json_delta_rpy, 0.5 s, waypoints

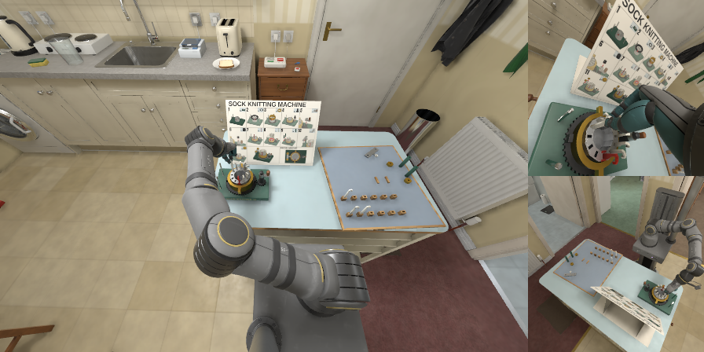R 474 306 159, -3 1 -100, 83 -55 -3, 0, tips 13 33 105, 14 44 106, 6 38 53. Base. Camera 12 162 697, 59 1 -81, 2 -100 0

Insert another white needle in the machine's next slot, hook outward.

{"arm": {"position": {"x": 2.2, "y": -3.3, "z": -36.2}, "rotation": {"roll": 2.1, "pitch": 1.7, "yaw": 0.0}, "thumb": {"thumb_x": 2.3, "thumb_y": 10.4, "thumb_z": -3.0}, "index": {"index_x": 1.2, "index_y": -8.2, "index_z": -2.4}, "middle": {"middle_x": 0.0, "middle_y": 0.0, "middle_z": -0.1}}, "base": {"forward": 0.0, "left": 0.1, "turn_left": 0.0}}
